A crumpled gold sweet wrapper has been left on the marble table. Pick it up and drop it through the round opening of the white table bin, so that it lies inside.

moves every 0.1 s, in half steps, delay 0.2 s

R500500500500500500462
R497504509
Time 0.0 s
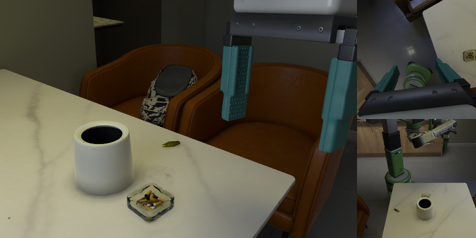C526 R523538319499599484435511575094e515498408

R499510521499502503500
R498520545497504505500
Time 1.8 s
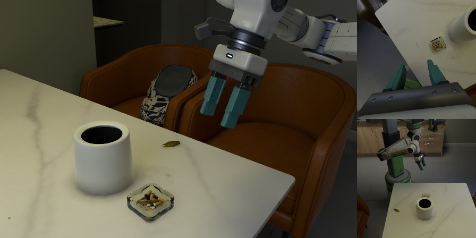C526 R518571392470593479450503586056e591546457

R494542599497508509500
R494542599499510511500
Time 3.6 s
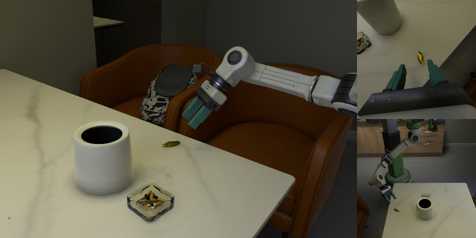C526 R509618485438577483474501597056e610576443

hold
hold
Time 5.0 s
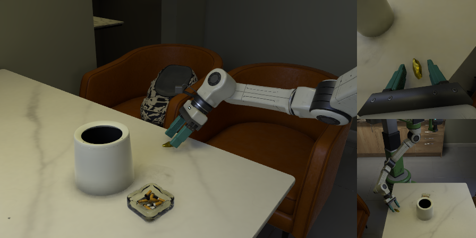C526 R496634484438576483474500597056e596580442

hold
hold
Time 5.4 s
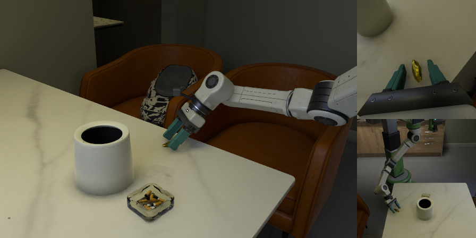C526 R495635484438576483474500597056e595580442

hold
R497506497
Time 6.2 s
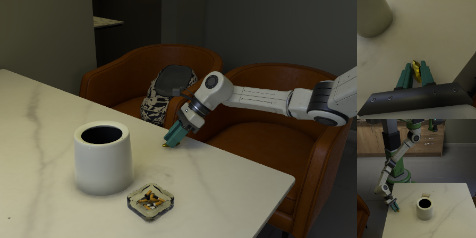C526 R495635483438576483475500597024e595580442

R492454494
R487426487500504500500
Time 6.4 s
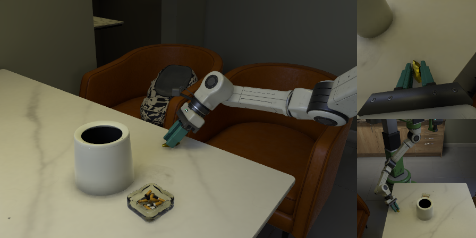C526 R494635483438577484475500597024e595580442

R486422482500504500500
R486440482500504500500
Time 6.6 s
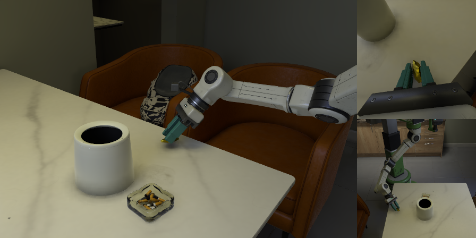C526 R493629482437576484475500597024e596579443

R488464489
hold
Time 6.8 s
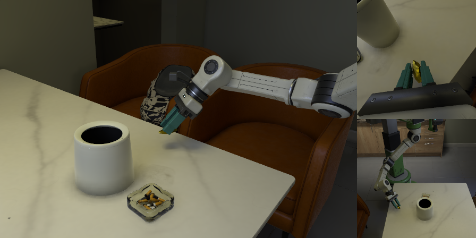C526 R492622481437577485477500597024e598576444

R499498498
hold
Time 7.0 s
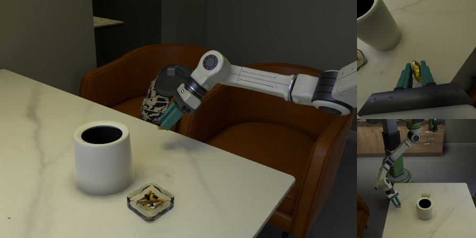C526 R490618479437577486478500598024e598575445

hold
R494486496
R487472487500502500500
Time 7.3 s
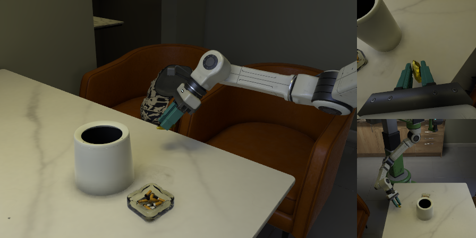C526 R490618479437576486478500597024e598575445

R476452472500506500500
R464438459501508502500e492486509
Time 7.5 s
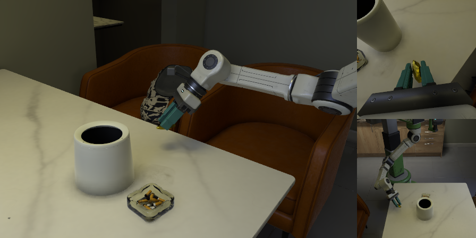C526 R490617479437576486478500598024e598574446

R452434448501510502500
R445438440498512501500
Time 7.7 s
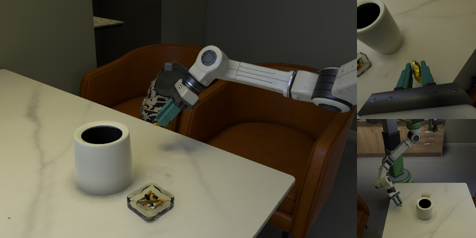C526 R488612476437576487480500598024e598573447

R441444435498512501500
R438452434500512500500
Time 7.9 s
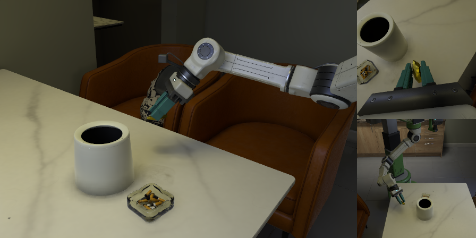C526 R482605471436576490484499599024e597571448

R435464431501512502500
R434474427501512502500
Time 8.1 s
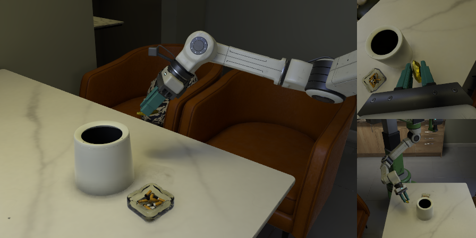C526 R478600466436576492487500599024e593568449

R434490427500512500500
R435502429498512501500
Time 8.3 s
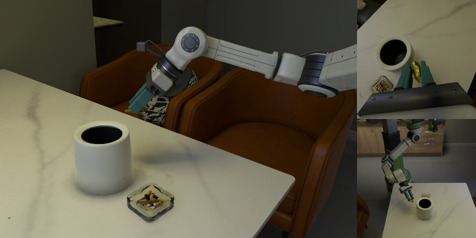C526 R469595457435576496493500600024e588565451

R444516438499510503500
R456524449501506502500
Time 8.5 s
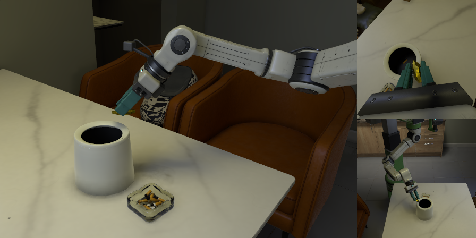C526 R462593449435576499497499600024e581563451

R471524468
R484518482
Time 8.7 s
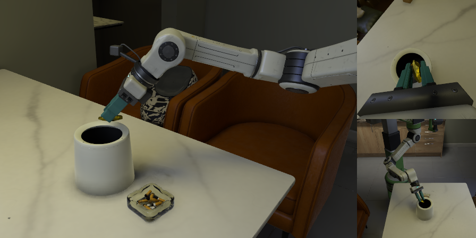C526 R456594443435576500500500600024e575564449

R496510493
hold
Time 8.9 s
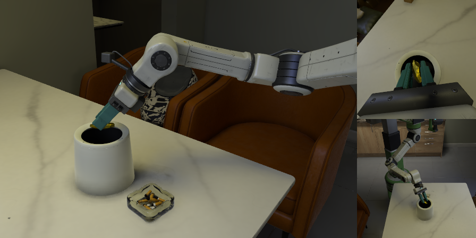C526 R451598438434575502502500600024e571565448

hold
R500498500
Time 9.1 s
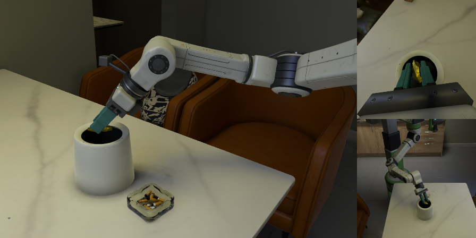C526 R451599437434575502502500600024e571565448

hold
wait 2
R501498502
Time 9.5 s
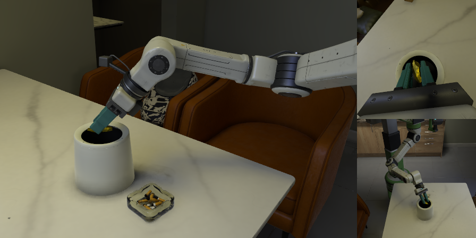C526 R451599437434575502502500600024e571565448

hold
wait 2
R500496500500500500540
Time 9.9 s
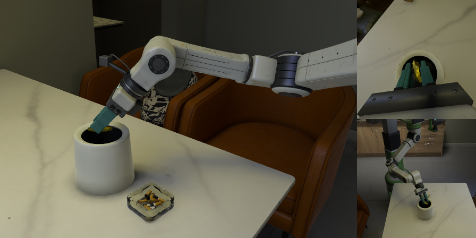C526 R451599437434575502502500600024e571565448

R500494500500500500540
R500492500500500500540
R500490500500500500540
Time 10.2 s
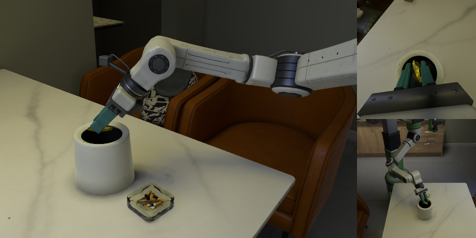C526 R451599437434575502502500600024e571565448

R502482499500500500540
R504472499499500498540
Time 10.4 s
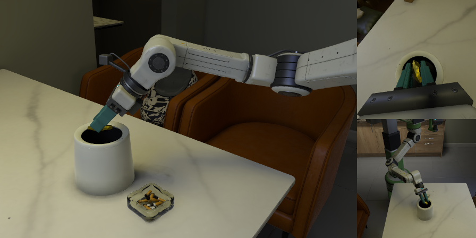C526 R451598437434575502502500600026e570565448

R515450499499500498536
R527430498500500500500
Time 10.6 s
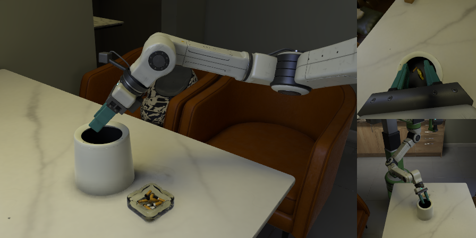C526 R451597437434575502502500600040e570564448

R546424500
R556432499
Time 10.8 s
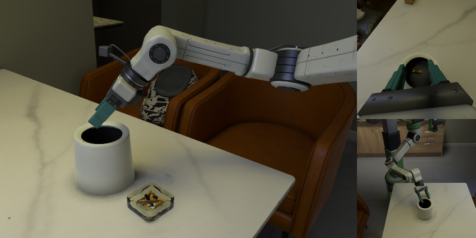C526 R451593437435576501502500600058e571561450

R550454498
R534474500
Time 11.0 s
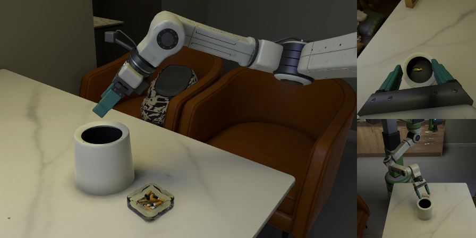C526 R457583437434576502502500600080e574558452

R515488499
R504496499
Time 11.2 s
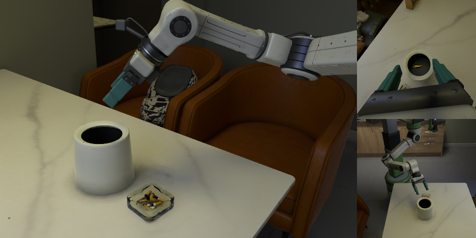C526 R461578437434575502503500600080e578556453

hold
hold
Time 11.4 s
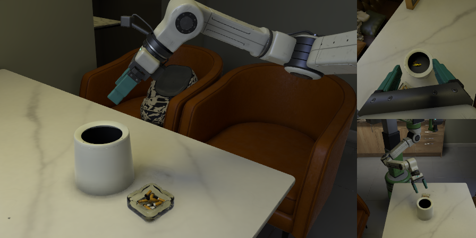C526 R464576437434575502502500600080e580555454

hold
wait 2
R502500499
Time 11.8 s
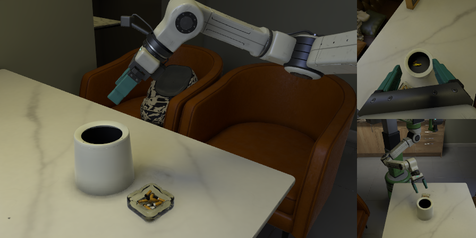C526 R464576437435576502502500600080e580555454

hold
hold
R500500500
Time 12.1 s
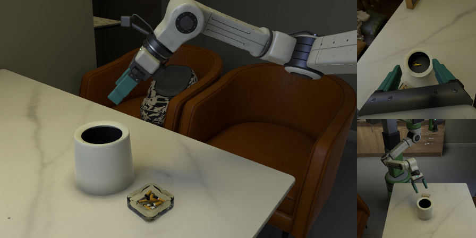C526 R464576436435576502502500600080e580555454

hold
hold
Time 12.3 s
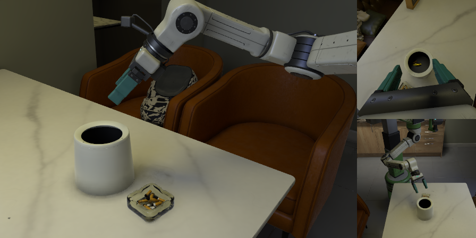C526 R464576436435576502502500600080e580555454

hold
hold
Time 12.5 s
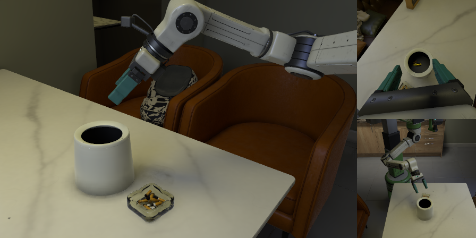C526 R464576436435576502502500600080e580555454

hold
hold
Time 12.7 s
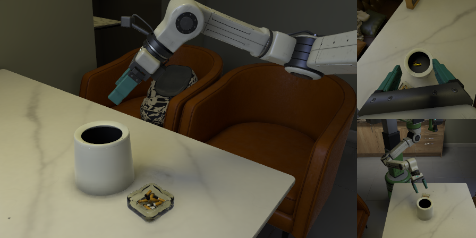C526 R464576436435576502502500600080e580555454

done
